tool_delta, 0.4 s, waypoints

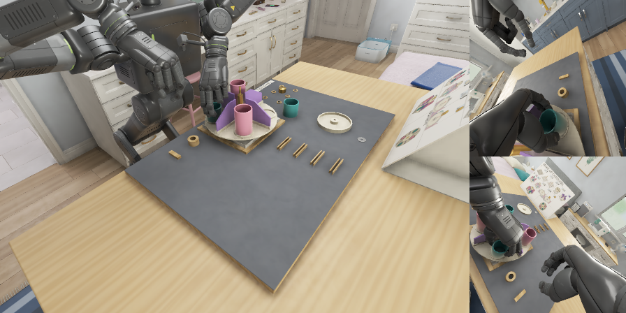R -166 264 532, 0 100 0, 96 0 -28, 15, tips 15 32 124, 24 62 125, 7 62 126, -10 41 66, -21 39 59. L -80 373 647, 6 100 -3, 19 2 98, 40, tips 15 -17 124, 23 -73 126, 6 -72 125, -10 -42 56, -22 -41 51. Base. Camera 1341, -3 66 75, 100 5 0

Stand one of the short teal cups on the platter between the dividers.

R501499501500500500501t500500500i500500500m500500500r500500500l500500499 L502500500500500500485t501484497i499506498m499509498r500500500l500499500 B500500500
